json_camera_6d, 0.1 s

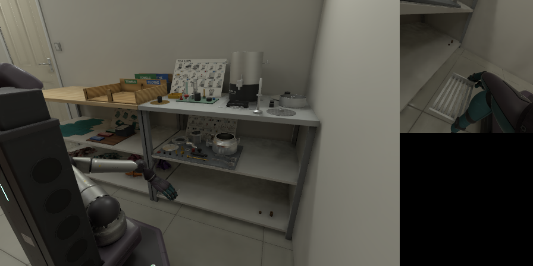R -199 363 1120, 12 83 55, 92 11 -37, 96, tips 15 -15 122, 21 110 123, 4 108 125, -13 103 122, -28 100 104. Base. Camera 1044, -2 -93 -37
{"arm": {"position": [-0.199, 0.363, 1.120], "rotation": [0.369, -0.548, 0.751, 0.922, 0.114, -0.370], "gripper": 0.096, "thumb": [0.015, -0.015, 0.122], "index": [0.021, 0.110, 0.123], "middle": [0.004, 0.108, 0.125], "ring": [-0.013, 0.103, 0.122], "little": [-0.028, 0.100, 0.104]}, "base": [0.000, 0.000, 0.000]}

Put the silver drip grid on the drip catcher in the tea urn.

{"arm": {"position": [-0.200, 0.335, 1.109], "rotation": [0.369, -0.548, 0.751, 0.922, 0.114, -0.370], "gripper": 0.094, "thumb": [0.016, 0.010, 0.127], "index": [0.020, 0.094, 0.127], "middle": [0.005, 0.098, 0.126], "ring": [-0.013, 0.103, 0.122], "little": [-0.028, 0.102, 0.104]}, "base": [0.000, 0.000, 0.000]}
